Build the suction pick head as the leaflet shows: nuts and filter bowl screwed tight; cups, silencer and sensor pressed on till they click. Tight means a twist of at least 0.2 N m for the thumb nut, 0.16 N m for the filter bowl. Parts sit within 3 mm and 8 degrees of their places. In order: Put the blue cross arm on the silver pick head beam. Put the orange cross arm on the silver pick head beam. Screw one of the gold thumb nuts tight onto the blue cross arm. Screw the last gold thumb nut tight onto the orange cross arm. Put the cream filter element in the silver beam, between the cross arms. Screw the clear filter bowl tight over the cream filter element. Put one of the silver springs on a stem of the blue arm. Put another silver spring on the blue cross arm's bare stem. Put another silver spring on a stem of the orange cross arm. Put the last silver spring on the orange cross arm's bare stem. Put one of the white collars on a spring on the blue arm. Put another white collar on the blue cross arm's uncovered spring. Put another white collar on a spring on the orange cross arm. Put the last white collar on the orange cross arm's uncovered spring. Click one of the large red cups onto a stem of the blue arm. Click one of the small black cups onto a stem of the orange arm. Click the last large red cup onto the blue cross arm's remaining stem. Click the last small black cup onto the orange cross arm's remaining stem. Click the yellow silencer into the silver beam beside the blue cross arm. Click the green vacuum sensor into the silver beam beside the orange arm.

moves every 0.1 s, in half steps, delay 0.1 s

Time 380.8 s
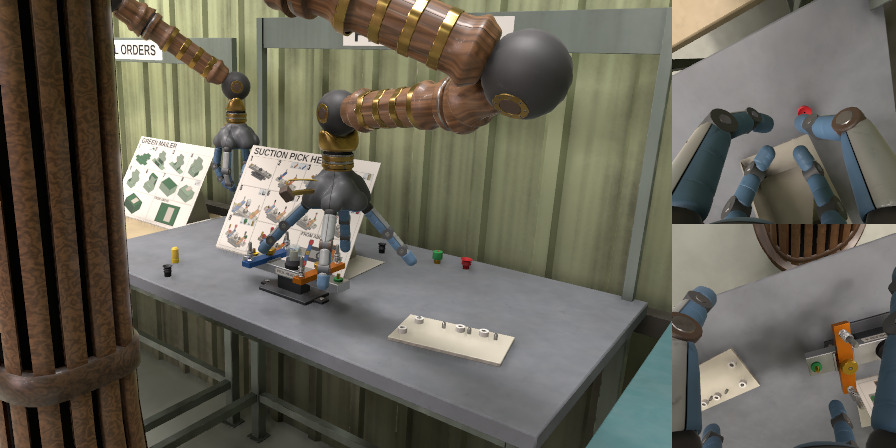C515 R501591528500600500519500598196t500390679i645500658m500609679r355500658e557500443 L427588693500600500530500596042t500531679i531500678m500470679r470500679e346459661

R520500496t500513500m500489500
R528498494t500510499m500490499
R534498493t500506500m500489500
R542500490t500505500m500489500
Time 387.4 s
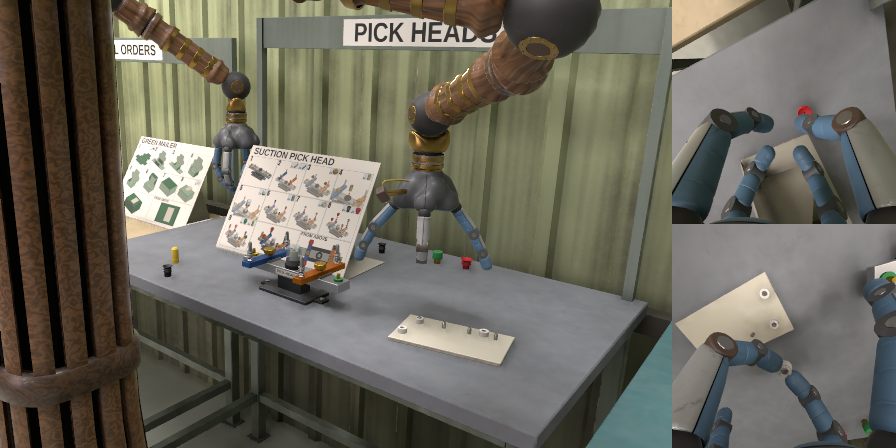C515 R538590536500600500515500599013t500484663i621500674m500516663r378500674e562483441 L427588693500600500530500596042t500531679i531500678m500470679r470500679e346459661

R415486564500494500500
R415492564e514532595
R416496566501496502500e510530601
R416498566501494502500
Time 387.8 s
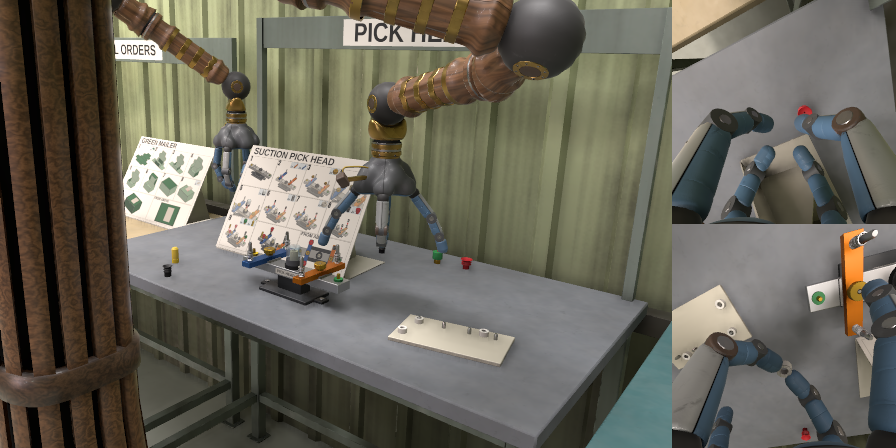C515 R520588551500600500511500599013t500484663i621500674m500516663r379500674e565489461 L427588693500600500530500596042t500531679i531500678m500470679r470500679e346459661

R415500564500494500500
R415500564500496500500
R416498566503496501500e484534606
R415500564503496501500e478528608
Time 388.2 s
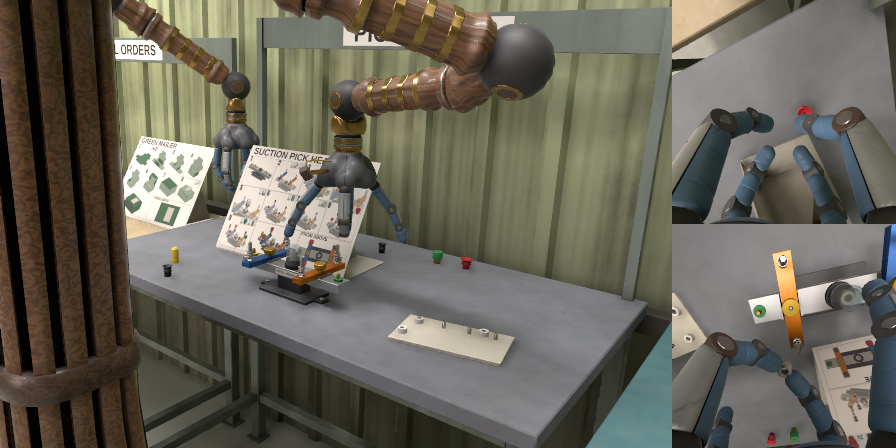C515 R501588566500600500508500600013t500484663i621500674m500516663r379500674e563498485 L427589693500600500530500596042t500531679i531500678m500470679r470500679e346459661

R417502563500496500500
R417502563500494500500
R420502562
R426506555503496501500e462520587
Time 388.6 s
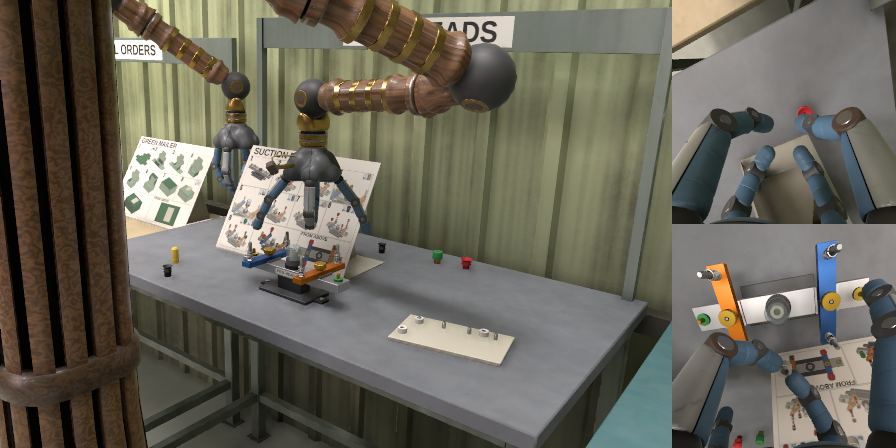C515 R482588581500600499505501600013t500484663i621500674m500516663r379500674e555504508 L427589693500600500530500596042t500531679i531500678m500470679r470500679e346459661

R439508545503496501500
R458514529
R478520514
R493514503
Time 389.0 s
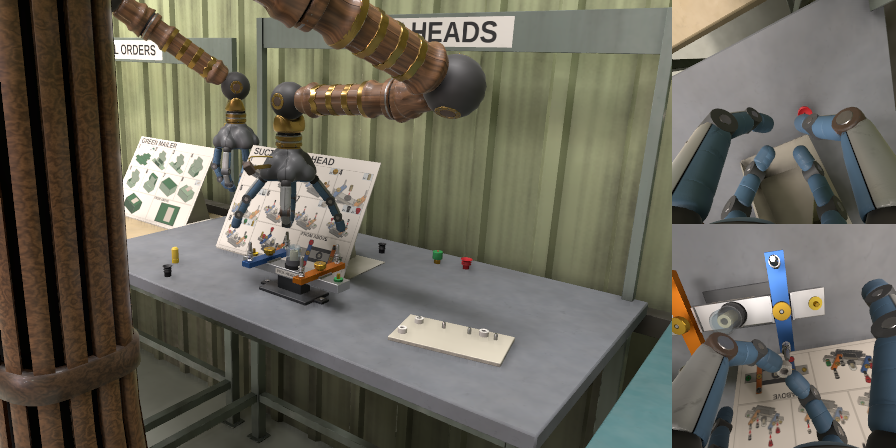C515 R472592589500600499503501600013t500484663i621500674m500516663r379500674e549508520 L427589693500600500530500596042t500531679i531500678m500470679r470500679e346459661

hold
R501498497
hold
hold
R501502497
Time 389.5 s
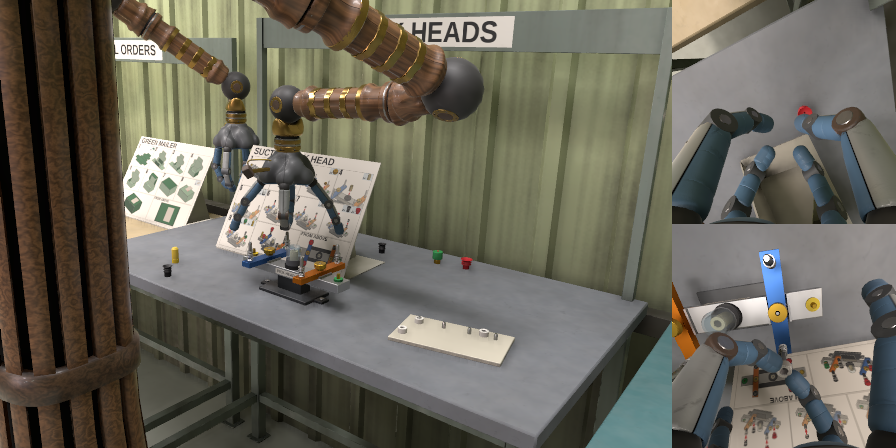C515 R472592589500600500503500600013t500484663i621500674m500516663r379500674e549508519 L427589693500600500530500596042t500531679i531500678m500470679r470500679e346459661

R503506497
R503510497
R500512496
R498516496
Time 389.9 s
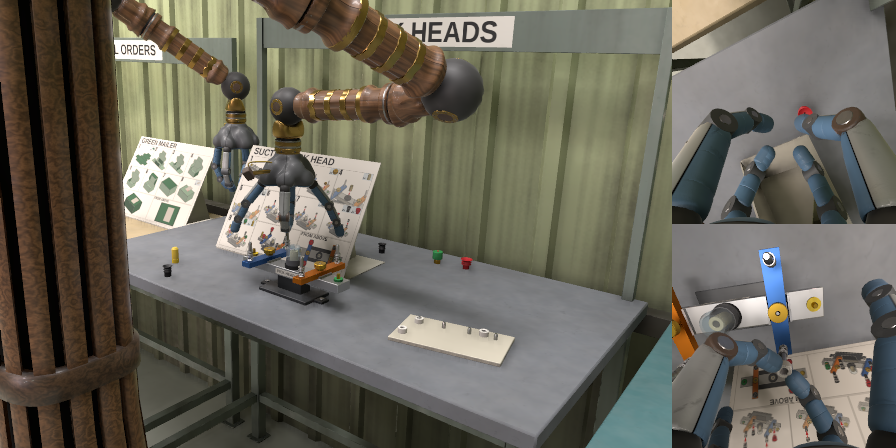C515 R473594589500600500503500600013t500484663i621500674m500516663r379500674e548509519 L427589693500600500529500596042t500531679i531500678m500470679r470500679e346459661

R499522498
R501518497
R501512497
hold
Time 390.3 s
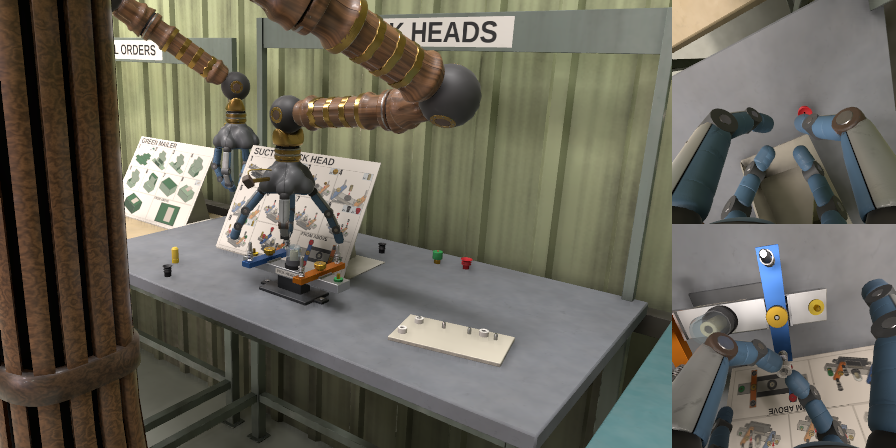C515 R473598589500600500503500600013t500484662i621500674m500516663r379500674e548511519 L427589693500600500530500596042t500531679i531500678m500470679r470500679e346459661

hold
hold
hold
R500500496
R502500495
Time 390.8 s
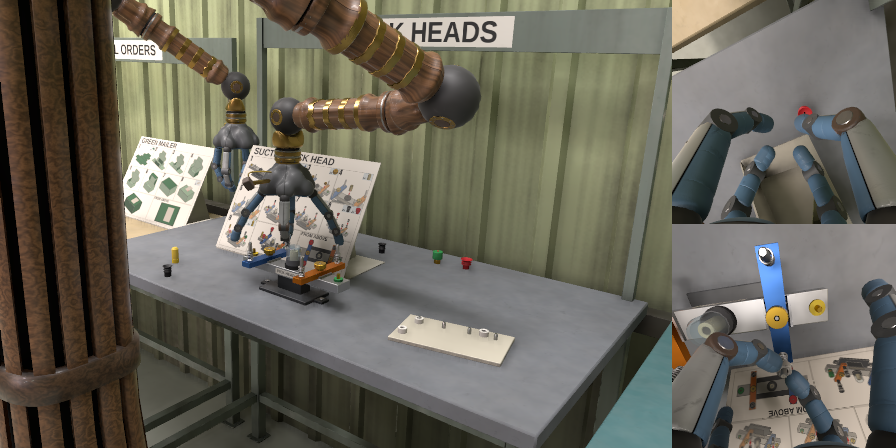C515 R472599589500600500503500600013t500484662i621500674m500516663r379500674e547511518 L427589693500600500530500596042t500531679i531500678m500470679r470500679e346459661

hold
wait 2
Rt500502499m501498498
R501496497t500501500m500499500
Rt500499500m500501500
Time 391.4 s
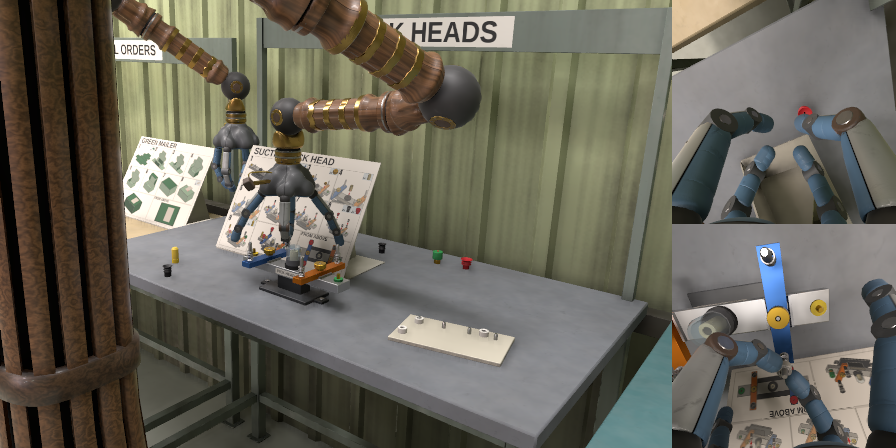C515 R473599589500600500503500600014t500484663i621500674m500517663r379500674e548511518 L427589693500600500530500596042t500531679i531500678m500470679r470500679e346459661

R499496498t500498500m500502500
R499480498t500497499m500502499e504484509
R504464494t500497499m500503499
R525464473t500496500i510500494m500504500r490500494
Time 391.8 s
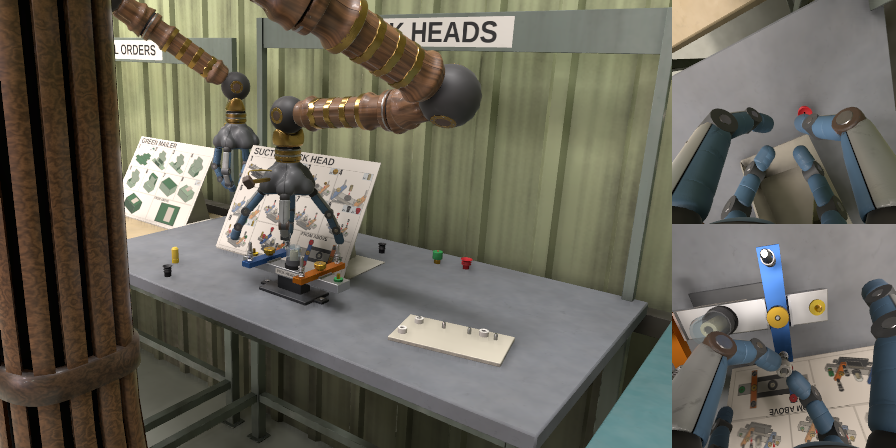C515 R473596589500600500503500600018t500481663i621500674m500519663r379500674e549508519 L427589693500600500530500596042t500531679i531500678m500470679r470500679e346459661

R547474453i516500490r483500490
R566484438i519500488r481500488
R578492428t500499500i515500489r485500489e542470411
R579496426i510500492r491500493e537466407
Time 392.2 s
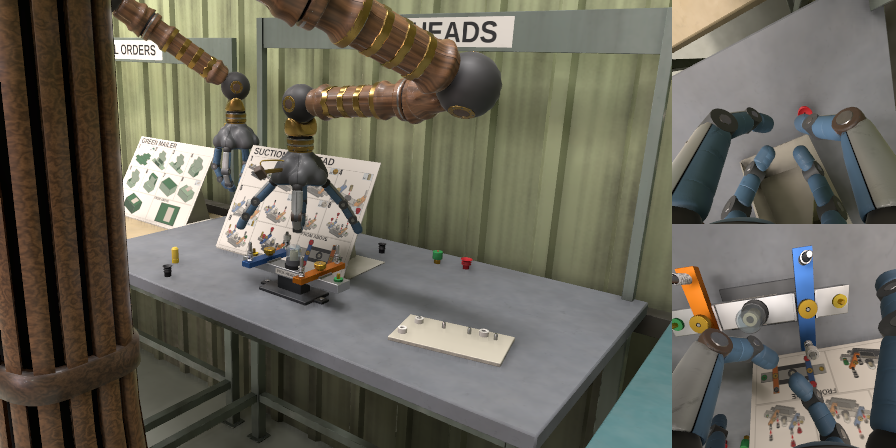C515 R484591579500600501503499600025t500478663i638500664m500522663r362500664e558503501 L427589693500600500530500596042t500531679i531500678m500470679r470500679e346459661

R579496427r494500495e531468403
R579498427e526466401
R579500427e520464402
R580500425i501500499e513462402
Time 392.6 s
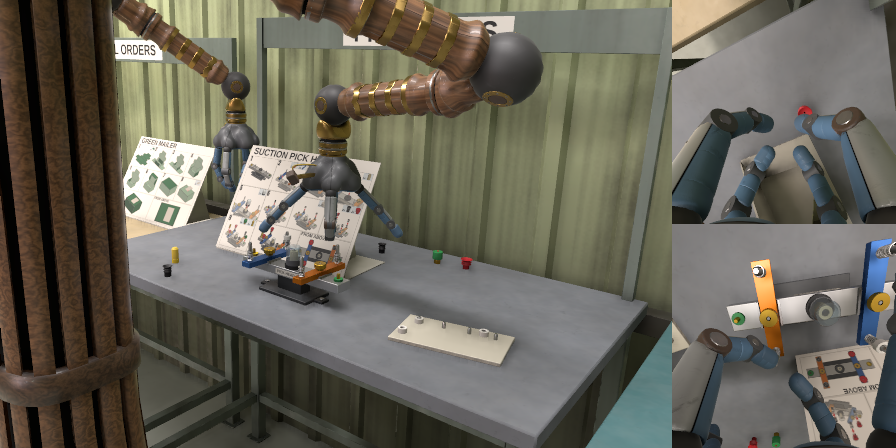C515 R502590562500600501503499600026t500477663i645500658m500522663r355500658e564496478 L427589693500600500530500596042t500531679i531500678m500470679r470500679e346459661

R579500426e508462405
R579502427499502498500e502462407
R579508427r499500499e497464409
R578514428e491468416
